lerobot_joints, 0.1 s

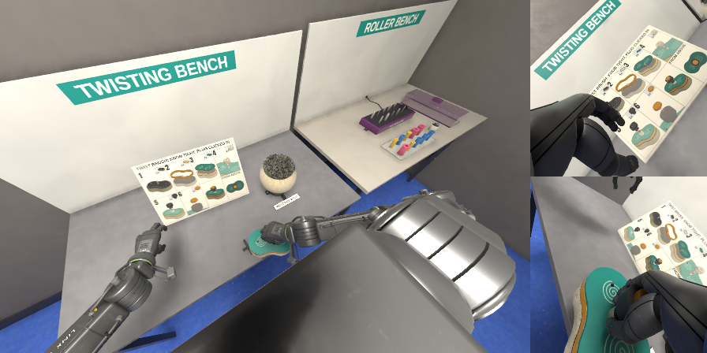R joints -5 61 -55 127 1 -42 45, 286 -173 123, 0 0 -100, 84 54 0, 21, tips 13 30 102, 18 64 105, 3 63 104, -11 65 102, -23 70 92. L joints 16 51 -59 116 -21 -42 69, 469 148 191, 43 -6 -90, -84 32 -43, 41, tips 12 -12 104, 20 -66 106, 5 -67 105, -8 -34 55, -18 -33 50. Torso joints 927. Base. Head -31 52. Camera 117 -41 790, 53 -32 -79, -52 -85 0
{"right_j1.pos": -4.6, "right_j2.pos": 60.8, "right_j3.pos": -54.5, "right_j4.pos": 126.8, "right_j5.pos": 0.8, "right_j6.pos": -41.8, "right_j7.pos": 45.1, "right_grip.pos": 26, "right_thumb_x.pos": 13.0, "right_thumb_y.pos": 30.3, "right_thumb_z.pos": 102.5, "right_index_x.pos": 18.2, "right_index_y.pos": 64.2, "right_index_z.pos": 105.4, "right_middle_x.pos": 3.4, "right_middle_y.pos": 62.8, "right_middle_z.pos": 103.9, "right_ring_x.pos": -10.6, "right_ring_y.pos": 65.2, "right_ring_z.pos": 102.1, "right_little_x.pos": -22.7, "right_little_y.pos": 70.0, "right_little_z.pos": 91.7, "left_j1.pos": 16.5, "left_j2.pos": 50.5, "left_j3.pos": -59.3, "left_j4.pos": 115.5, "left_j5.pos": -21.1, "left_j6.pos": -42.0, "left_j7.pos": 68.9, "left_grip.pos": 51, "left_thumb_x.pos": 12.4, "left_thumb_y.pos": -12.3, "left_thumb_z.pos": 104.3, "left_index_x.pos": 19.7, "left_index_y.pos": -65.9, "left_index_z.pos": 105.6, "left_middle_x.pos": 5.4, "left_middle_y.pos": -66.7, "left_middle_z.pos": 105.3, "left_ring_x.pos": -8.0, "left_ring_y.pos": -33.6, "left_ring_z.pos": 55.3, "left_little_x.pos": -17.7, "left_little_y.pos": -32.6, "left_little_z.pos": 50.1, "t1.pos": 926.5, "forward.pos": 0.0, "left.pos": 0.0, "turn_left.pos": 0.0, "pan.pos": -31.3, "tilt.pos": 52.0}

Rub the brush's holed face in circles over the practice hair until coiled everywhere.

{"right_j1.pos": -4.6, "right_j2.pos": 60.9, "right_j3.pos": -54.5, "right_j4.pos": 127.0, "right_j5.pos": 0.7, "right_j6.pos": -41.9, "right_j7.pos": 45.1, "right_grip.pos": 7, "right_thumb_x.pos": 14.4, "right_thumb_y.pos": 58.2, "right_thumb_z.pos": 89.4, "right_index_x.pos": 17.8, "right_index_y.pos": 58.8, "right_index_z.pos": 105.6, "right_middle_x.pos": 3.9, "right_middle_y.pos": 53.3, "right_middle_z.pos": 101.4, "right_ring_x.pos": -10.6, "right_ring_y.pos": 67.6, "right_ring_z.pos": 102.1, "right_little_x.pos": -22.7, "right_little_y.pos": 70.1, "right_little_z.pos": 91.7, "left_j1.pos": 16.5, "left_j2.pos": 50.6, "left_j3.pos": -59.3, "left_j4.pos": 115.5, "left_j5.pos": -21.1, "left_j6.pos": -42.0, "left_j7.pos": 68.9, "left_grip.pos": 52, "left_thumb_x.pos": 12.3, "left_thumb_y.pos": -12.3, "left_thumb_z.pos": 104.3, "left_index_x.pos": 19.7, "left_index_y.pos": -66.1, "left_index_z.pos": 105.6, "left_middle_x.pos": 4.9, "left_middle_y.pos": -66.8, "left_middle_z.pos": 105.2, "left_ring_x.pos": -8.0, "left_ring_y.pos": -33.7, "left_ring_z.pos": 55.4, "left_little_x.pos": -17.2, "left_little_y.pos": -32.7, "left_little_z.pos": 49.5, "t1.pos": 926.6, "forward.pos": 0.0, "left.pos": -7.5, "turn_left.pos": 0.0, "pan.pos": -31.2, "tilt.pos": 52.0}
